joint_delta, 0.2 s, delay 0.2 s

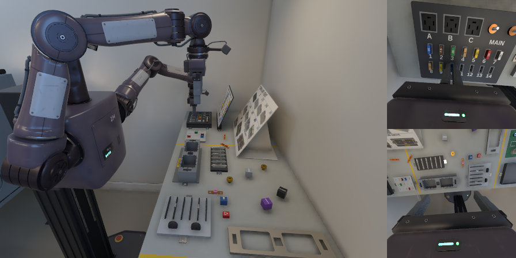R joints 166 -13 -139 70 -21 91 -159, 436 78 355, 0 0 -100, 0 -100 0, 110. L joints -25 122 -17 63 -59 44 79, 363 701 47, 0 2 -100, 1 -100 -2, 4. Torso joints 623. Base. Camera 480 -571 536, -9 90 -43, 100 9 -2

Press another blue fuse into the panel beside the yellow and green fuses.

R504504500504500500499500 L522500493514492490500510 B500500500
